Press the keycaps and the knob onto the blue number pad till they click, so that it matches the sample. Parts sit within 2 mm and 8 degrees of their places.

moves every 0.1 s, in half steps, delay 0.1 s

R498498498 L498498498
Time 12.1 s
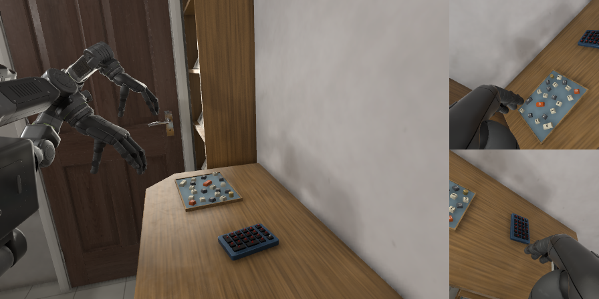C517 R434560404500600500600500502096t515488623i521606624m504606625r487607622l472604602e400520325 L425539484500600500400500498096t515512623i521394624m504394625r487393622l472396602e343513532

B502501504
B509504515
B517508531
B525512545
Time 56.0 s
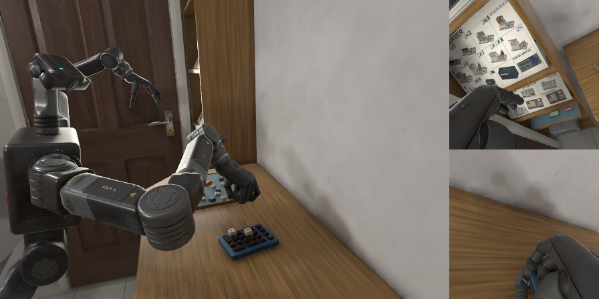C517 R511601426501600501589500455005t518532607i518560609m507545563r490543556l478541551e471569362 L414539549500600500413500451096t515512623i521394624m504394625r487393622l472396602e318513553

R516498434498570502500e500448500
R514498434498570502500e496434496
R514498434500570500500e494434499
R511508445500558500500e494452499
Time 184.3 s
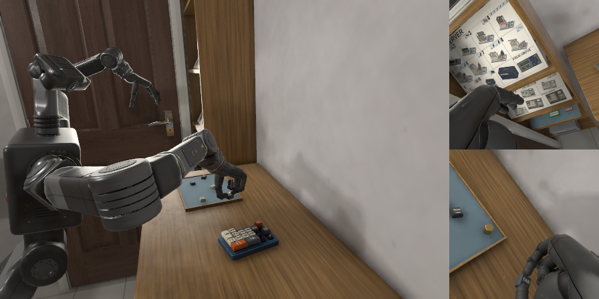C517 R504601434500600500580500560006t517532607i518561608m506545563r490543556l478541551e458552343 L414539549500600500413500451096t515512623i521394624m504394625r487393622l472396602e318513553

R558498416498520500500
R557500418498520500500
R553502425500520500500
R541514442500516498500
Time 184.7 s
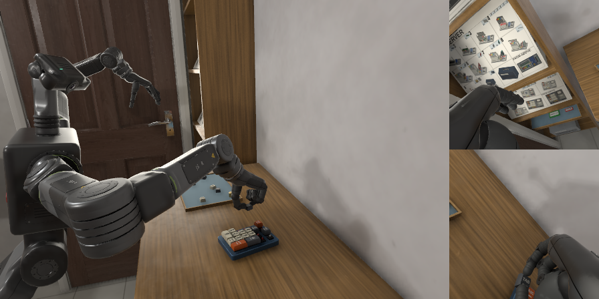C517 R517601416499600500588500547006t517532607i518561608m506545563r490543556l478541551e453557337 L414539549500600500413500451096t515512623i521394624m504394625r487393622l472396602e318513553

R525524463498510498500
R512524483
R502518496
hold
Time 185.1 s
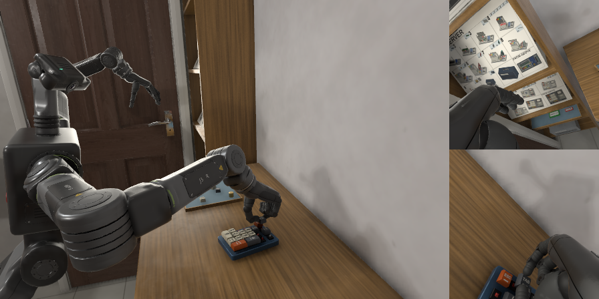C517 R522606409500600500591500542006t517532607i518561608m506545563r490543556l478541551e452559336 L414539549500600500413500451096t515512623i521394624m504394625r487393622l472396602e318513553

R498500502
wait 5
R498498502
hold
hold
hold
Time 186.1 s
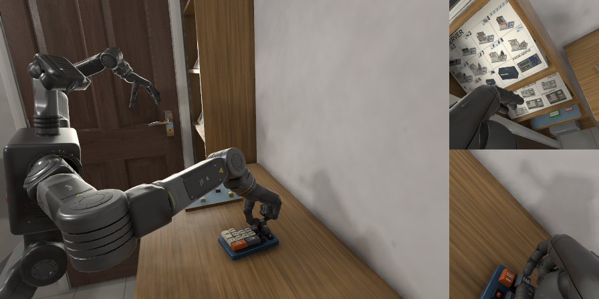C517 R522607409500600500591500542006t517532607i518561608m506545563r490543556l478541551e452559336 L414539549500600500413500451096t515512623i521394624m504394625r487393622l472396602e318513553

R498504502500502502500e498494502
R498508502500504504500e500494502
R500508500e500498502
R500508500
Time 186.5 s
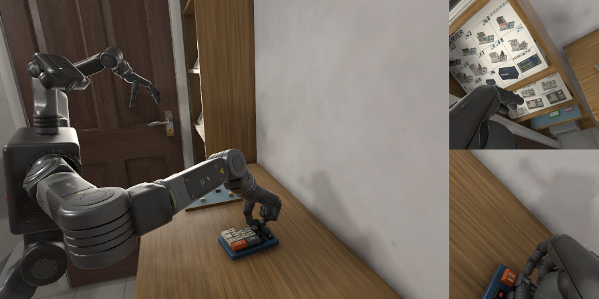C517 R522609409498600500591502540006t517532607i518561608m506545563r490543556l478541551e452558337 L414539549500600500413500451096t515512623i521394624m504394625r487393622l472396602e318513553

hold
hold
hold
Rt501506497i501495498
Rt500500501i500499500
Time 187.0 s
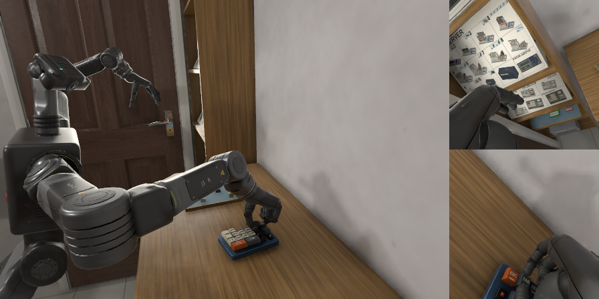C517 R522609409498600500591502540006t517532607i518561608m506545563r490543556l478541551e452558337 L414539549500600500413500451096t515512623i521394624m504394625r487393622l472396602e318513553

Rt500499500i500501500
Rt500498500i500502500
Rt500497500
Rt500499500i500502500m500499503r500498502l500499502
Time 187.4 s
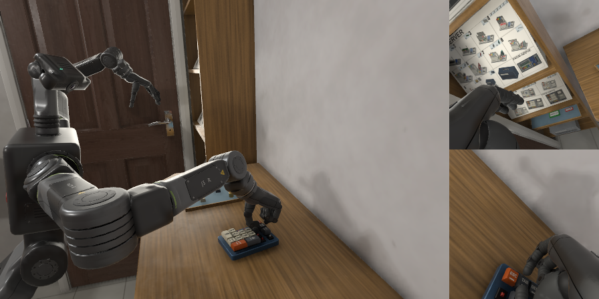C517 R522609409498600500591502540007t518531607i518562608m506545563r490543556l478541551e452558337 L414539549500600500413500451096t515512623i521394624m504394625r487393622l472396602e318513553

R498496500m500499506r500499504l500499503
R498490500
R489488495500500502500m500499505r500500504
R474492482497500508500m500500504r500500503l501500502
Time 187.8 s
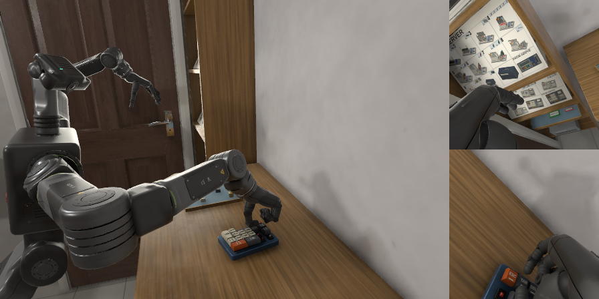C517 R521608409498600500591502540008t518530607i518563608m506544569r490542560l478540554e452559336 L414539549500600500413500451096t515512623i521394624m504394625r487393622l472396602e318513553

R472498481495500509500m500500504r500501503l501498503
R485504489m500500503r500500502l501498503
R496508498m500500502r500500502l501499503
R500510502
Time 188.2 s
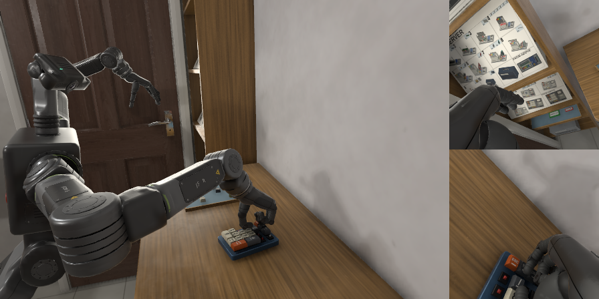C517 R518608406494600498591506540008t518530607i518563608m506543573r490542563l479539557e450560335 L414539549500600500413500451096t515512623i521394624m504394625r487393622l472396602e318513553

R498512500m500500501r500500502l500500502
R498516500r500499501
R498516500r500499501l500500501
Ri499503502r500499501
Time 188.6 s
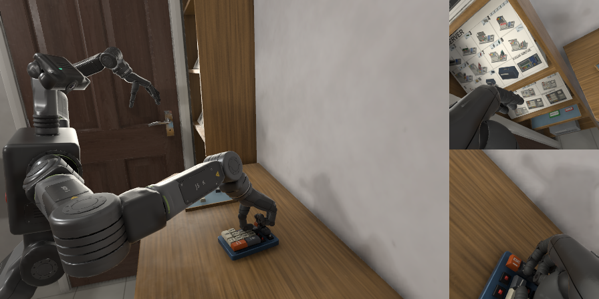C517 R518609406495600498591505540007t517530607i518562606m506543574r490541565l479538559e450560335 L413539549500600500413500451096t515512623i521394624m504394625r487393622l472396602e318513553

Ri499503503r500499501
hold
Ri499504504
R498506498
